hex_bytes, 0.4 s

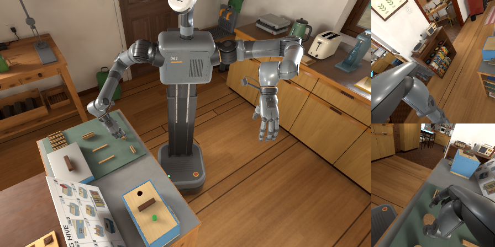R -351 1025 875, 26 94 22, 57 4 -82, 27, tips 17 17 124, 26 76 125, 6 44 75, -13 40 67. L 321 644 599, 0 100 0, -9 0 100, 96, tips 17 13 122, 29 -106 123, 6 -107 125, -18 -107 121. Base. Camera 1088, 3 73 69, 100 -3 0

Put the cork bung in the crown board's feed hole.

79E8168EB800800800B7E800800800800800800800800800800800800800800800800800800000800800800800800800800800800800800800800800800
